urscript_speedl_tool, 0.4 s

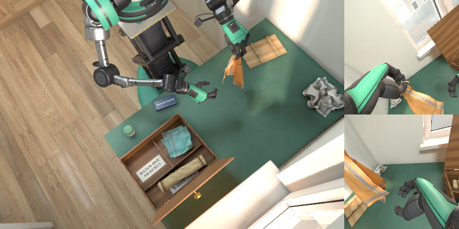R 33 1211 560, 54 64 55, 62 13 -77, 30, tips 15 24 124, 24 69 125, 7 69 125, -10 40 66, -21 39 59. L 137 1019 613, 18 95 -26, -53 31 78, 0, tips 20 -45 122, 24 -59 125, 6 -54 124, -10 -43 56, -22 -42 51. Base. Camera 2203, -11 93 34, 99 12 0

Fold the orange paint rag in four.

speedl(in_tool([0.000, 0.000, 0.000, 0.00, 0.00, 0.00]), a=5) # right
rq_move(175) # right
set_thumb([0.000, 0.000, 0.000]) # right
set_index([0.000, 0.000, 0.000]) # right
set_middle([0.000, 0.000, 0.000]) # right
set_ring([0.000, 0.000, 0.000]) # right
set_little([0.000, 0.000, 0.000]) # right
speedl(in_tool([0.000, 0.000, 0.000, 0.00, 0.00, 0.00]), a=5) # left
rq_move(255) # left
set_thumb([0.000, 0.000, 0.000]) # left
set_index([0.000, 0.000, 0.000]) # left
set_middle([0.000, 0.000, 0.000]) # left
set_ring([0.000, 0.000, 0.000]) # left
set_little([0.000, 0.000, 0.000]) # left
set_base([0.000, 0.000, 0.000])
